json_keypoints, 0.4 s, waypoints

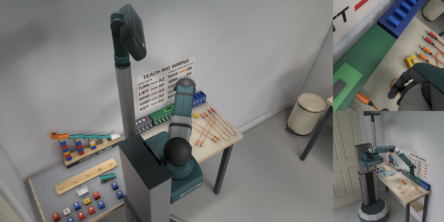R 432 485 69, -57 11 -82, 82 -7 -57, 11, tips 17 28 106, 18 65 107, 7 44 68. Base. Camera -378 -557 1449, 39 58 -71, 83 -55 1
{"arm": {"points": [499.8, 472.2, 166.9, 419.2, 486.1, 77.6, 444.6, 484.1, 59.8], "thumb": [16.8, 28.2, 106.0], "index": [17.6, 64.9, 107.3], "middle": [6.7, 43.7, 68.0]}, "base": [0.0, 0.0, 0.000]}

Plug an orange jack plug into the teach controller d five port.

{"arm": {"points": [485.4, 404.4, 169.7, 407.4, 441.8, 85.0, 428.3, 428.3, 65.7], "thumb": [16.9, 27.7, 106.1], "index": [17.5, 65.8, 107.2], "middle": [5.7, 43.7, 73.3]}}
